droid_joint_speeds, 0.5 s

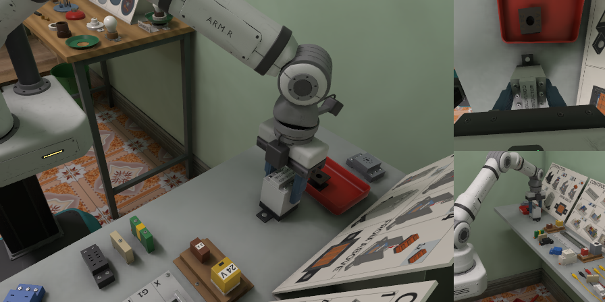R joints -37 49 68 0 63 -57, 602 402 55, 0 1 -100, 100 5 0, 50. Torso joints 463. Camera 880 29 502, -59 50 -63, 62 79 4

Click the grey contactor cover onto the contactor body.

[0.00, 0.03, 0.01, 0.00, -0.04, 0.00, 0.61, -0.001]
